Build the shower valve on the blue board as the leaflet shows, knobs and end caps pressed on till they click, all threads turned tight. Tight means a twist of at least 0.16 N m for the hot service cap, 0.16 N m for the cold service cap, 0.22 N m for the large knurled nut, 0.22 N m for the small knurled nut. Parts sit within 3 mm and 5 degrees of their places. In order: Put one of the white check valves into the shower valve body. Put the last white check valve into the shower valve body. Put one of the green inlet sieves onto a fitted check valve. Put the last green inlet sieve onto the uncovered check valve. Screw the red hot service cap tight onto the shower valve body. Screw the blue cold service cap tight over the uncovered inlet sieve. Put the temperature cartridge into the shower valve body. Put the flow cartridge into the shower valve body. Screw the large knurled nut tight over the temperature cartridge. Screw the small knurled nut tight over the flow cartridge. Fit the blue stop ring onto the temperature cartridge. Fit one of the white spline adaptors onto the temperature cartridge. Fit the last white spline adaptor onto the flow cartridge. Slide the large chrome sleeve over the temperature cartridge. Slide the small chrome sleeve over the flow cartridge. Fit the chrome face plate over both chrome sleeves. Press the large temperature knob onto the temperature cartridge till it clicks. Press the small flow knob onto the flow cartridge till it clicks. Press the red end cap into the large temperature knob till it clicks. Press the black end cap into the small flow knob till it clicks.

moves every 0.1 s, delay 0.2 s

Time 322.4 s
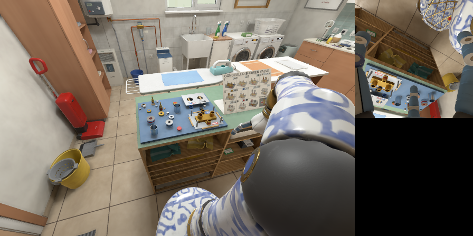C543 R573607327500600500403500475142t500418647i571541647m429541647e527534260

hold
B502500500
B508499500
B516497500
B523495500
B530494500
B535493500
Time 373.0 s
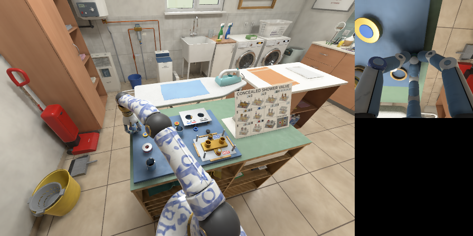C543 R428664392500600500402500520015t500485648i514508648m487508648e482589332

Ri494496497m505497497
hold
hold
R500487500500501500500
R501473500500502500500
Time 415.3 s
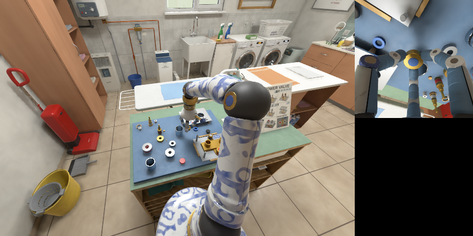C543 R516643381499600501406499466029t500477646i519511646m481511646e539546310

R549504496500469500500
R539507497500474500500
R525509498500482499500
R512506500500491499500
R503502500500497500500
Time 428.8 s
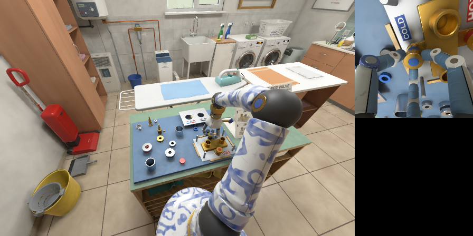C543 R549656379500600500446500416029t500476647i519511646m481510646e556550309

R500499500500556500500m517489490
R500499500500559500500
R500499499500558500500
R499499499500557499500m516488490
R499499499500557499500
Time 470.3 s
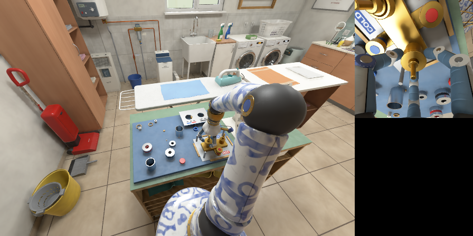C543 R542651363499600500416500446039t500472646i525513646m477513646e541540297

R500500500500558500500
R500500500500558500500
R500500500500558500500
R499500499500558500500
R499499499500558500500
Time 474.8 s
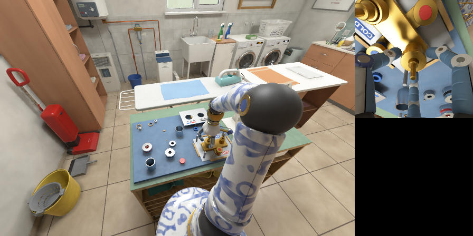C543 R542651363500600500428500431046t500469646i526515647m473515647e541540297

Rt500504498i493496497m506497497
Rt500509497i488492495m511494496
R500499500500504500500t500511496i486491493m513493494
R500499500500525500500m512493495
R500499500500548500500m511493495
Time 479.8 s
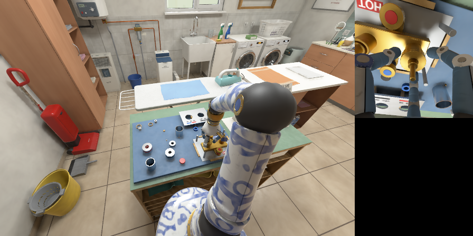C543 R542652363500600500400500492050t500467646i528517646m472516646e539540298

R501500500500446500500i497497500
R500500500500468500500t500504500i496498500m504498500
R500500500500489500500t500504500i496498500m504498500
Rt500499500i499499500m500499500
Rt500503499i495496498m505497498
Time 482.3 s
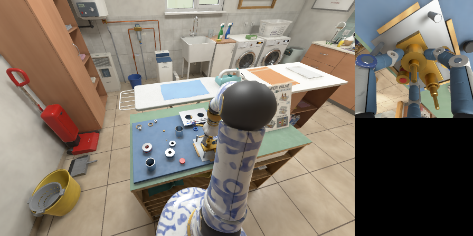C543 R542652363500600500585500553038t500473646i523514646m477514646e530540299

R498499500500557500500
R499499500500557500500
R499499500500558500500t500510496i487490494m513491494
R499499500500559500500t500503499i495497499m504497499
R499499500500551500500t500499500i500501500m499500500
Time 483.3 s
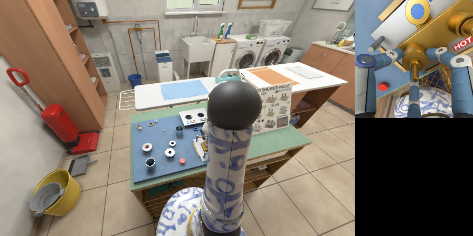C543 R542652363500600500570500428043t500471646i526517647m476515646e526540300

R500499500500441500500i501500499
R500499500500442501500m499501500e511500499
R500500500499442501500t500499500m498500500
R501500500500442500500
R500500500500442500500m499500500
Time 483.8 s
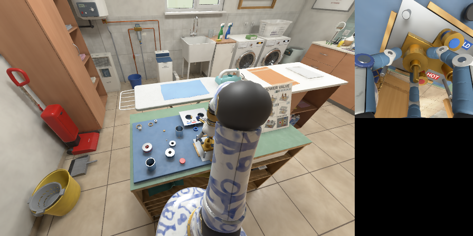C543 R542652363500600500595500531047t500469646i528516646m474516646e530540299

R500500500500443500500i501500501
R501500500500443500500t500499500
R501500500499442500500m499500500
R500500500499442500500
R500500500500442501500
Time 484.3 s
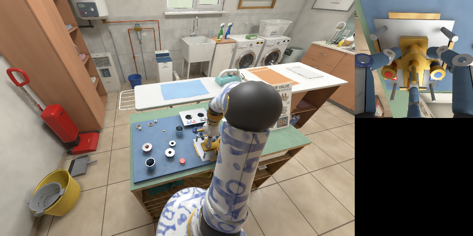C543 R542652363500600500513499599049t500468646i529517647m472516646e533539298

R500499500500442501500
R500499500500443500500
R500500500500442500500
R500500500500442500500
R500500500500442500500
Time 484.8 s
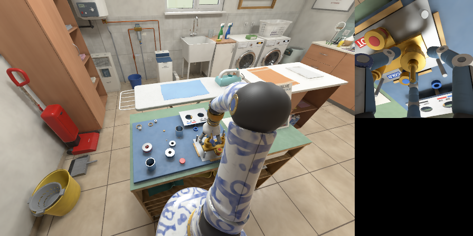C543 R542652363500600500417500556050t500467646i529517647m471516646e537540298

R500500500500442500500
R500500500500443500500t500502500i497498500m502499500e511502499
R501500500500442500500t500504500i495497500m504498500
R501500500500445500500
R500500500500467500500t500504500i495497500m504498500
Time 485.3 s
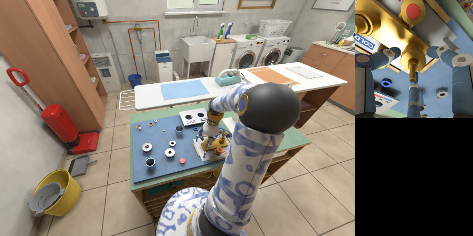C543 R542652363500600500414500450050t500467646i528516647m471516646e541540297

R500500500500489500500t500504500i499500499m504498500
Rt500502500i496497499
Rt500507497i489493495m509495496
R499500500500504500500t500513495i482488491m516491492
R499500500500522500500t500519492i475484486m524487487
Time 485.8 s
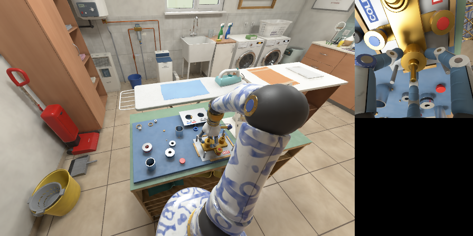C543 R542652363500600500451500413041t500471647i524515647m476514647e544541297

R500499500500540500500t500519492
R500499500500547500500i475485486
R500499500500550499500m521487488
R500499500500550500500
R500499500500549500500
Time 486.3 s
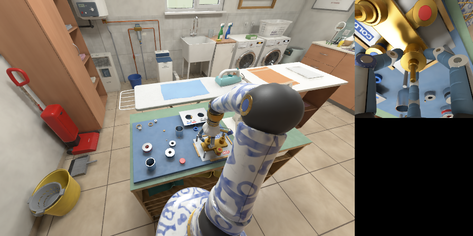C543 R542652363500600500415500448037t500472646i523513646m478513645e542540297

R500499499500549500500
R500499499500549500500
R499499499500549500500
R499499499500550500500
R499499499500549500500
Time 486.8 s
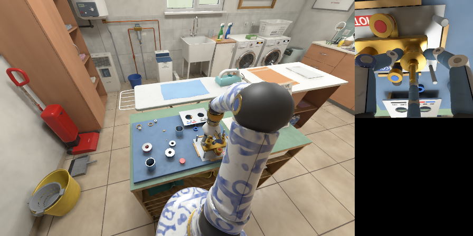C543 R542652363500600500413500549037t500472646i523513646m478513645e537540298

R499499499500549500500
R499499499500550500500
R499499499500550499500
R498499499500549499500t500520491i477484487m522487488
R498499499500549500500
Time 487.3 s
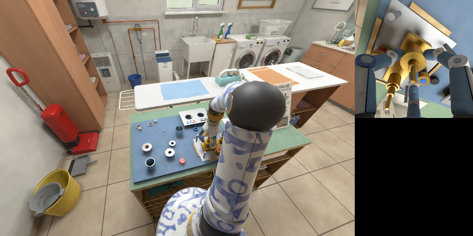C543 R542652363500600500480500598037t500472646i522514646m477513645e534540299

R498499499501549500500
R498499499501547500500
R498499499500534500500
R498499499500521500500
R498499500500516500500
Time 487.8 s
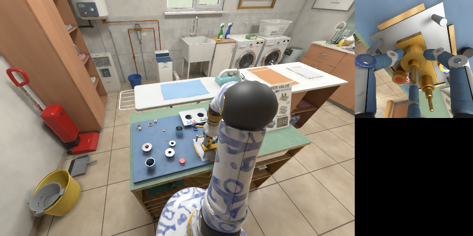C543 R542652363500600500568500574037t500473645i522514646m477513646e531540299

R498499500500514500500
R498499500500514500500
R498499500500514500500
R498499500500514500500
R498499500500514500500t500518492m521484488
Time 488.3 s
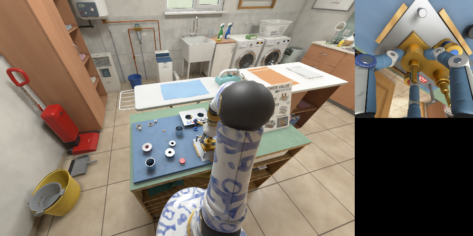C543 R542652363500600500588500547037t500473645i523514646m478514646e530540299

R498499500500510500500
R498499500500506500500
R497499501500505500500i474486486m519482488
R500500500500499500500
R500500500
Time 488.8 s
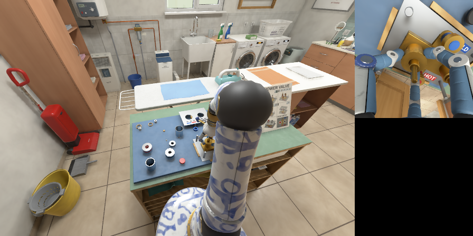C543 R542652363500600500596500527037t500473645i525512646m479515645e529540299

hold
hold
Ri473487486m518482488
R499500500500504500500
R499500500500513500500
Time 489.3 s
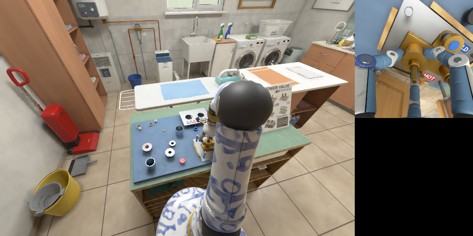C543 R542653363500600500596499528037t500473645i524513646m479514645e529540299

R499500500500517500500
R499500500500511500500
Ri473488486m517480488
hold
Ri472490486
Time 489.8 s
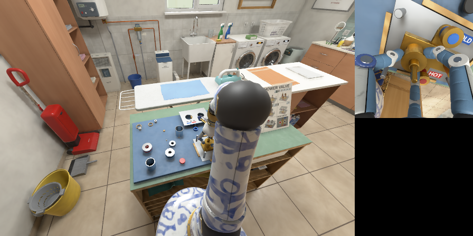C543 R542653363500600501599500511037t500473645i525512646m480515645e529540299

R499499500500500500500t500512496i482493493m511487494
R499499500500498500500t500502499i497499499m502498499
R500500500499496500500t500499500i501500500m499500500
Rt500498500i501500500m499500500
R499500501500500500500t500498500i501500500m498500500
Rt500498500i501501500m498500500
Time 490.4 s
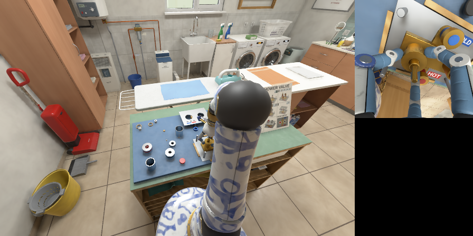C543 R542652363500600500599500516042t500471646i527513647m478516646e529540299

R500495500t500497500i503501500m497501500
R500484500500498500500t500499500
R497472500500495500500
R489463500500493500500t500499500i501502500m497500500
R478466502499491500500t500498501m496500501
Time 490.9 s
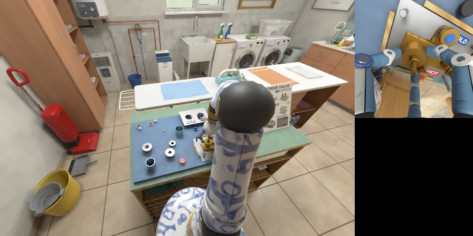C543 R542647363500600500598500518047t500468646i529514647m475517646e529539297

R464486504499490500500i500502500
R454506506499490500500t500498501i500502500
R454518506500490500500t500499500
R455522505500490501500m499500500
R454524504500490501500
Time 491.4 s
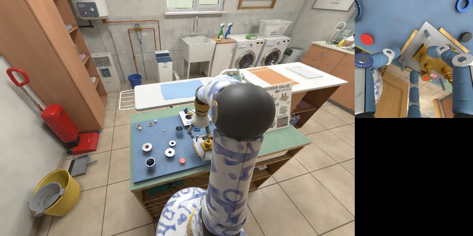C543 R524640365501600500594499535052t500466647i529517647m471517647e526537292

R455525505500490501500
R455524505500490501500
R458522505501491501500
R468517503501493501500
R478511502500495501500
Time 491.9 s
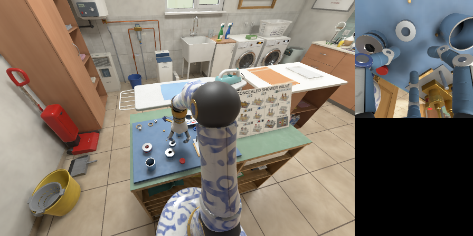C543 R499653367500600499585500552053t500466646i529517647m470517647e518542303

R490505501
hold
hold
hold
R501505501
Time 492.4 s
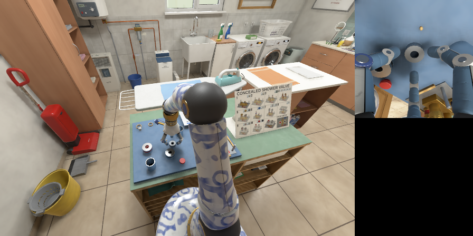C543 R491657368500600500582500557053t500466646i529517647m470517647e514545307

R501511501
R501513500
R500511500501500500500
R500508500
R500505500
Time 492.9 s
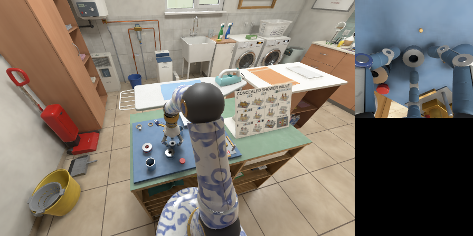C543 R491662368500600500582500557053t500466646i529517647m470517647e513547310

hold
hold
Rt500503500i497498500m503498500
Rt500508500i492495500m508495500
Rt500512500i489494500m511493500
Rt500501500i498499499m502498499
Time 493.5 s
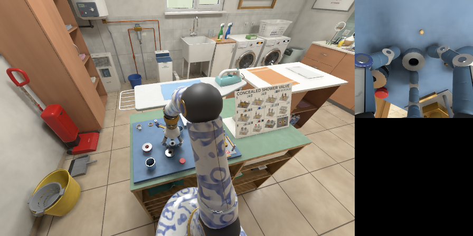C543 R491664368500600500582500557050t500467646i528516647m472517647e513547310

Rt500504498i494496497m506496497
Rt500508497i489494495m511494495
Rt500512496i486492494m514492494
R500500500
hold
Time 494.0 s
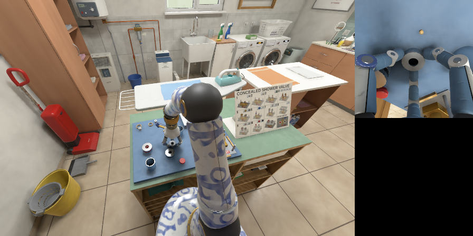C543 R491664368500600500582500557035t500474646i522512646m478512646e513547310

Rt500509497
hold
R500498500500499500500
R501491500500496500500
R501482500500491500500
R504474500500480500500
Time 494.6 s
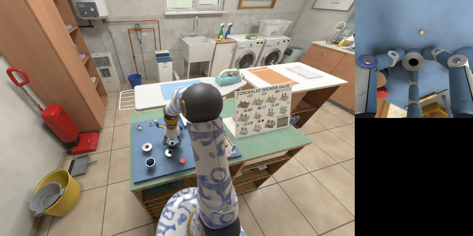C543 R491663368500600500581500558035t500474646i522512646m478512646e513547310

R508469500500468499500
R517469500499460499500
R525471500499455500500
R532477500499454500500
R536483500499454500500
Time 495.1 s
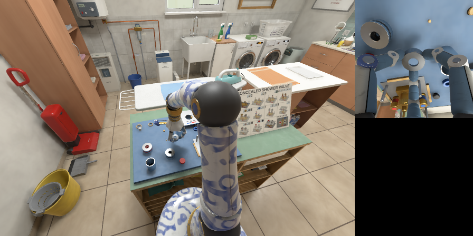C543 R497648368500600500539500592035t500474646i522512646m478512646e519542304

R538488501499455500500
R540490501499454499500
R540491500499453499500
R539491500499454500500
R539491501500454500500
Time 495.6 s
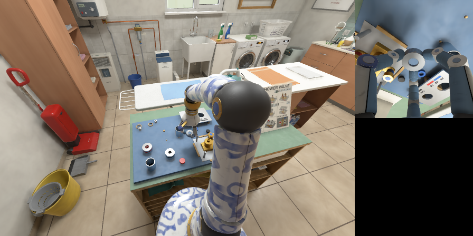C543 R518640369500600500452500588035t500474646i522512646m478512646e528539297

R539491501500454499500
R539490500499455499500
R539491500499455500500
R539492500499454500500
R540492501500454500500
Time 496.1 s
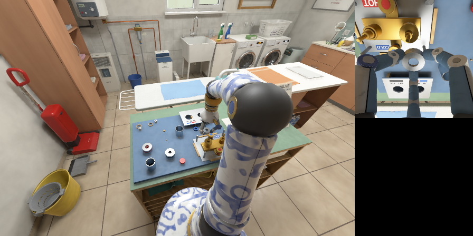C543 R540634369500600500402500519035t500474646i522512646m478512646e534538295

R539495501500454500500
R537499500500456499500e518504502
R528506500500464499500e516504503
R517511500500473500500t500510496i487494495m513494495
R507508500500485500500
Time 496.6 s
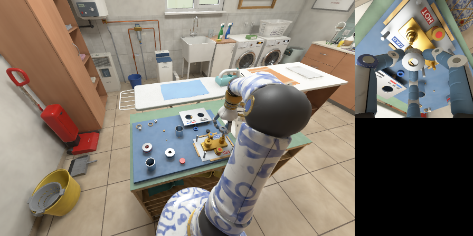C543 R561633369500600500422500438035t500474646i522512646m478512646e543540295

R502502500500495499500
hold
hold
R500503499502500500500
R499507498
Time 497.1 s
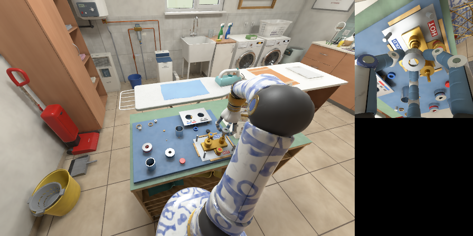C543 R564635369501600500435500424035t500475646i521513646m478513646e546541297

R499508498
R500509499501500500500
R500511500
R500513500
R500514500
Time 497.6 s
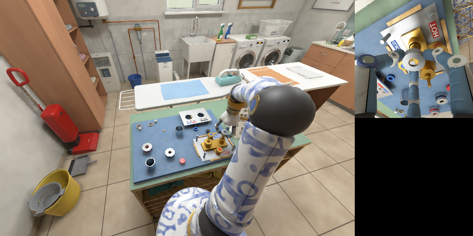C543 R564640369501600502435502424035t500475646i522513646m478513646e546541296

R500513500
R500509500
R500506500
hold
hold
